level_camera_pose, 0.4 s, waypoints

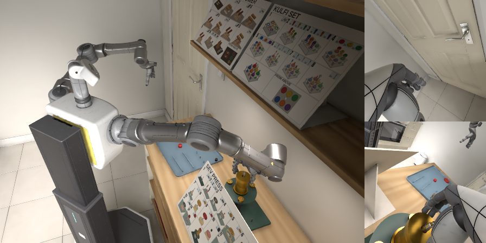R 288 886 787, -1 100 -1, -64 0 76, 69, tips 12 8 134, 25 93 136, 7 94 135, -11 43 70. L -209 765 1518, 0 100 0, -16 0 -99, 104, tips 9 10 133, 25 -112 135, 6 -113 135, -11 -113 131. Base. Camera 1083, 0 59 81, 100 -1 0
R572721447499600499436500576069t500500500i500500500m500500500r500500500 L448691629500600500484500401104t500500500i500500500m500500500r500500500 B500500500

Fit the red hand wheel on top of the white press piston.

R572716447499600499436500577062t500507500i500497500m499496500r500500499
